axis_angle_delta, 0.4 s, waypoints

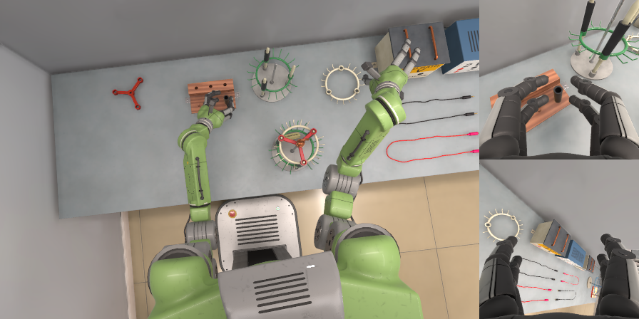R 562 -417 396, 66 -42 -62, 34 -57 75, 126, tips 18 -74 147, 18 74 147, -18 74 147, -18 -74 147. L 599 84 114, 69 -44 -58, -54 -84 0, 34, tips 18 25 147, 18 -25 147, -18 -25 147, -18 25 147. Base. Camera 236 39 1345, 11 1 -99, -11 -99 -2

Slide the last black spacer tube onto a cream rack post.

right position: 0.0 0.0 0.0; index: 0.0 0.0 0.0; middle: 0.0 0.0 0.0; ring: 0.0 0.0 0.0
left position: -0.1 0.2 -0.4; rotation: 0.73 0.55 0.40 0.2; gripper: 3.4; thumb: 0.0 0.0 0.0; index: 0.0 0.0 0.0; middle: 0.0 0.0 0.0; ring: 0.0 0.0 0.0
base: 0.0 0.0 0.0
